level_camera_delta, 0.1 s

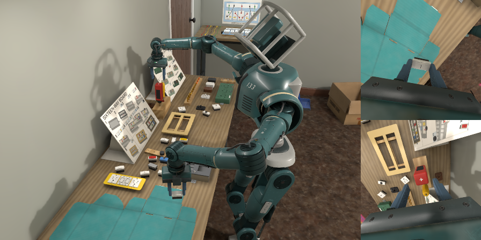R -146 776 1738, 0 100 1, -98 0 22, 60. L -27 906 905, 0 100 0, 100 0 5, 44. Base. Camera 1047, -1 53 85, 100 2 0

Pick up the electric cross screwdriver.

R499519502500501500500 L500500500500500500486
